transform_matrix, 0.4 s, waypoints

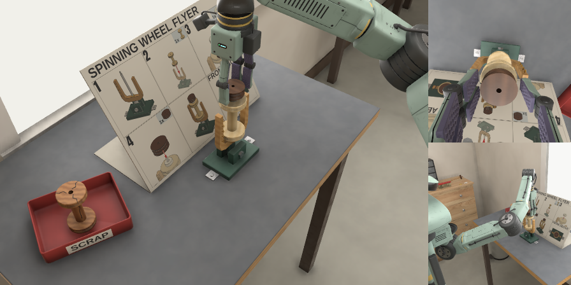R 767 -81 215, 0 0 -100, -3 100 0, 58. Base. Camera 409 510 763, 40 -58 -72, -83 -56 -1
matrix: -1.000 -0.026 0.000 0.767 -0.026 1.000 -0.001 -0.081 0.000 -0.001 -1.000 0.215; gripper: 0.058
base: 0.000 0.000 0.000

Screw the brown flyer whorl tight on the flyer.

matrix: -1.000 -0.020 0.000 0.767 -0.020 1.000 -0.001 -0.081 0.000 -0.001 -1.000 0.214; gripper: 0.013
